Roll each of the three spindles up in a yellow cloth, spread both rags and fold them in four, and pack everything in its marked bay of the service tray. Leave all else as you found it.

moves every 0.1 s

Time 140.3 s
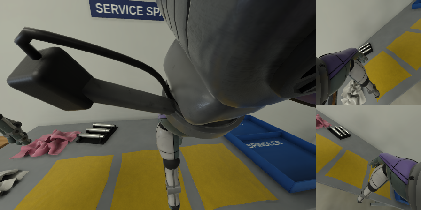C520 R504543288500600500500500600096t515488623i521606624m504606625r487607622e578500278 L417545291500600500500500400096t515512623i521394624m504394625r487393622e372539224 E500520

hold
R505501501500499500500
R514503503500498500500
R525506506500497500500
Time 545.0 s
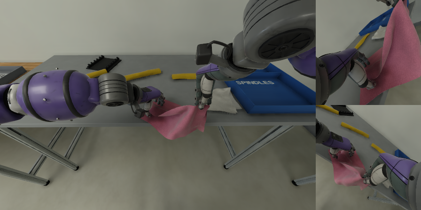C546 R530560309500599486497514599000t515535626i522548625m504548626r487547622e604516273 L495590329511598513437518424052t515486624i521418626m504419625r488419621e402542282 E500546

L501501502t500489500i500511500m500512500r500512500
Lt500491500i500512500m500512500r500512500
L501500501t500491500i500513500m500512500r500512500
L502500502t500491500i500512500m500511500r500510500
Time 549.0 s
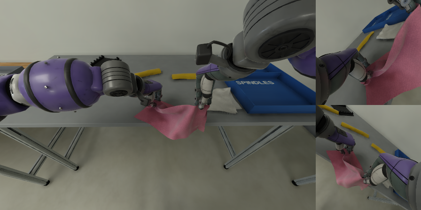C546 R530560309500599486497514599000t515535626i522548625m504548626r487547622e604516273 L495583331508599511444513418000t516461623i521448625m504448624r487452622e405540285 E500546

L493489494498493502500
L492491492497493502500
L491492491497493502500
L491492491497493501500
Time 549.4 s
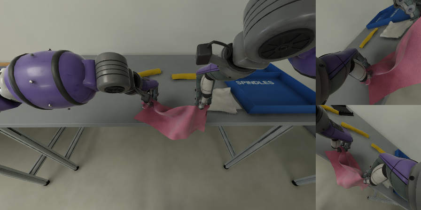C546 R530560309500599486497514599000t515535626i522548625m504548626r487547622e604516273 L492580328504600508453509412000t516461623i521448625m504448624r487452622e404537284 E500546

L491492491497493501500
L491491491497494502500
L492492492497494502500
L492492491497493502500e500490500
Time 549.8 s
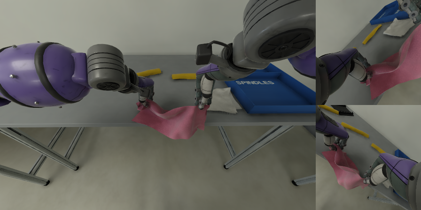C546 R530560309500599486497514599000t515535626i522548625m504548626r487547622e604516273 L488577325502600504460505408000t516461623i521448625m504448624r487452622e403534284 E500546

L492492491496493502500e500490500
L491493490496493501500e497491498
L492495489496494501500
L492496489496494502500
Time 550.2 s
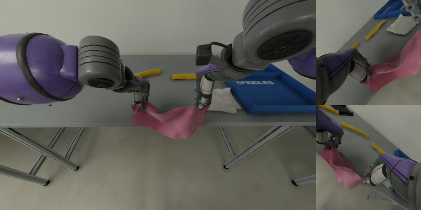C546 R530560309500599486497514599000t515535626i522548625m504548626r487547622e604516273 L484574320500600498471499404000t516461623i521448625m504448624r487452622e402531283 E500546

L494496489496494502500
L494497488496493501500
L494497488496494501500
L493497488496494501500
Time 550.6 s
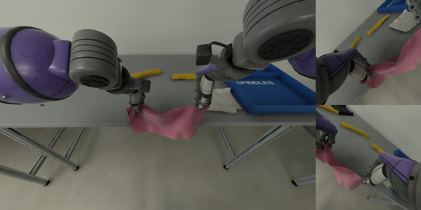C546 R530560309500599486497514599000t515535626i522548625m504548626r487547622e604516273 L481572314499600493480493402000t516461623i521448625m504448624r487452622e402529283 E500546

L493497488496494501500
L494498489496494501500
L496498491496495501500
L497498493497496501500
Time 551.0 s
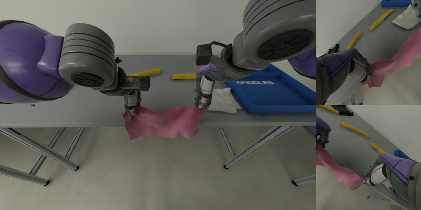C546 R530560309500599486497514599000t515535626i522548625m504548626r487547622e604516273 L479572310499599488487488402000t516461623i521448625m504448624r487452622e401528283 E500546

L498499496
hold
hold
hold
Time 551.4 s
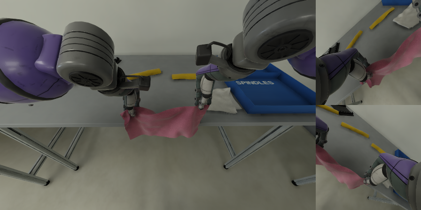C546 R530560309500599486497514599000t515535626i522548625m504548626r487547622e604516273 L479571309498599486489486402000t516461623i521448625m504448624r487452622e401528283 E500546

hold
hold
hold
hold
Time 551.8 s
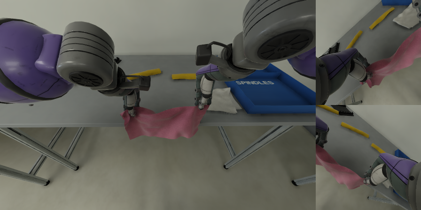C546 R530560309500599486497514599000t515535626i522548625m504548626r487547622e604516273 L479571309498599486489486402000t516461623i521448625m504448624r487452622e402528283 E500546

hold
hold
hold
hold
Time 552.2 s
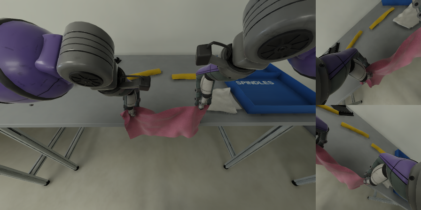C546 R530560309500599486497514599000t515535626i522548625m504548626r487547622e604516273 L479571309498599486489486402000t516461623i521448625m504448624r487452622e402528283 E500546

hold
hold
hold
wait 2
R500505500 L499504500
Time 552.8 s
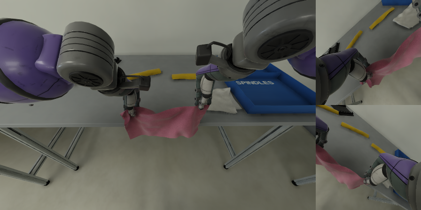C546 R530560309500599486497514599000t515535626i522548625m504548626r487547622e604516273 L479571309498599486489486402000t516461623i521448625m504448624r487452622e402528283 E500546

R500510501 L498509501
R500516502 L497515502
R500518504 L496517503
R500517510 L496515507
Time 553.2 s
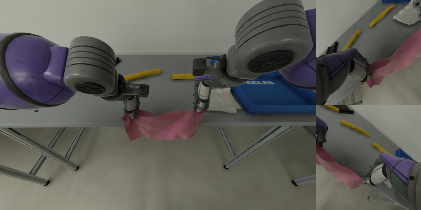C546 R529566309500599486497514599000t515535626i522548625m504548626r487547622e604519274 L477577310498599486489486402000t516461623i521448625m504448624r487452622e400531282 E500546

R500512516499500500500 L498510512
R500508519 L499506516499500500500
R500506521 L499504516
R500506522499500500500 L499504517499500500500e502499502
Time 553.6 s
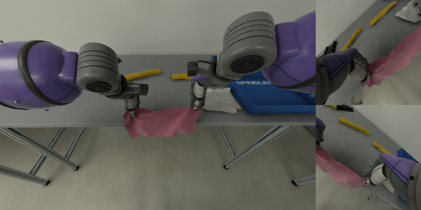C546 R529570316500599485497515599000t515535626i522548625m504548626r487547622e602522276 L477580315498599485489485402000t516461623i521448625m504448624r487452622e401533282 E500546

R500507522 L499504516
R500509521499500500500 L499504515499500500500
R500511520499500500500 L499505514498500500500
R500513519499500500500e494503506 L500506514
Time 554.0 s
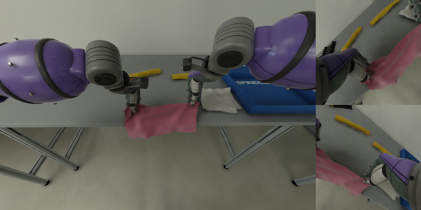C546 R529573325500599483497517598000t515535626i522548625m504548626r487547622e600524279 L476581321498599484489483402000t516461623i521448625m504448624r487452622e402533283 E500546

R500513519499500500500 L500506514499500500500
R500513519499500500500 L500506514499500500500
R500514519498500500500 L499506513498500500500
R501512519 L500506514498500500500
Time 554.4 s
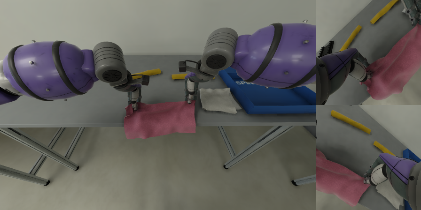C546 R529580334501598480497520598000t515535626i522548625m504548626r487547622e596526282 L476585328498598481489480403000t516461623i521448625m504448624r487452622e404535284 E500546

R500512520498500500500 L500505515
R500512520 L500505515498500500500
R500511520499500500500 L500505516
R500510520498500500500 L501504517498500500500
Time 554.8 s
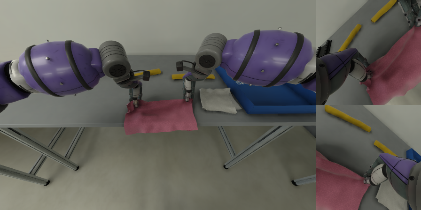C546 R530584341501597478497522597000t515535626i522548625m504548626r487547622e592529285 L476587333498597478489478403000t516461623i521448625m504448624r487452622e407536286 E500546

R500509521 L500504519
R500508522499500500500e488502508 L500503519499500500500
R500506522e486500509 L500503520e511498507
R500504523 L500502521
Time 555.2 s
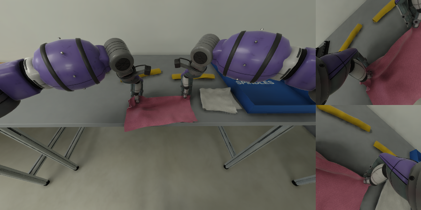C546 R529588352501597475496525597000t515535626i522548625m504548626r487547622e586530289 L476588342498597475489475404000t516461623i521448625m504448624r487452622e411536289 E500546

R501504522500500500500 L500501521500500500500
R500504517 L500503516
R500502513 L500502512
R500501507500501500500 L500501506500500500500
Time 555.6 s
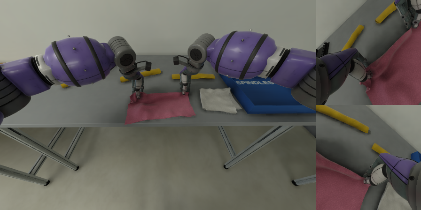C546 R529589359501597474496526597000t514535626i522548625m504548626r487547622e581531292 L476589349498597475489475404000t516461623i521448625m504448624r487452622e415536291 E500546

L500500502
hold
hold
L500499502t500493497i499504498m500501499r500497500
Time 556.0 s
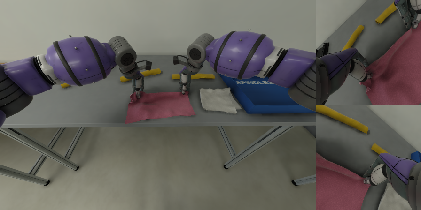C546 R529590360500597474497526597000t514535626i522548625m504548626r487547622e581532292 L476589350498597475489475404000t516461623i521448625m504448624r487452622e415536291 E500546

L500499503t500504500i500493501m500491501r500491500
L500499504501500500500t499517501i500481501m500481501r499473502
L500500503t499522502i500478501m500478501r500472501
L500500503501500500500i500483500r500482499
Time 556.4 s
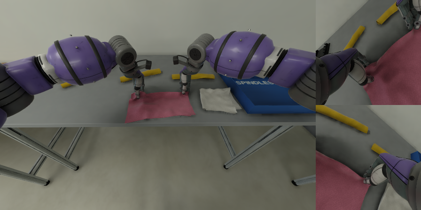C546 R529590360500597474497526597000t514535626i522548625m504548626r487547622e581532292 L476589352498597476489475404034t515478624i521428626m504428625r487426623e416536292 E500546

L500500503501500500500
L500499504
L500499504501500500500
L501499504
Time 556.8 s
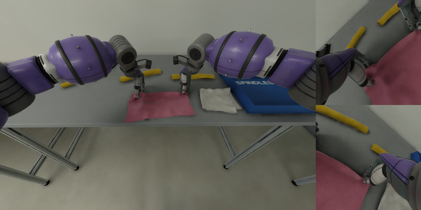C546 R529590360500597474497526597000t514535626i522548625m504548626r487547622e581532292 L476588353498597477489477403044t515483625i521424625m504424625r487424622e416536292 E500546

L501500503502500500500
L500500503
L499500503
L500499504501500500500
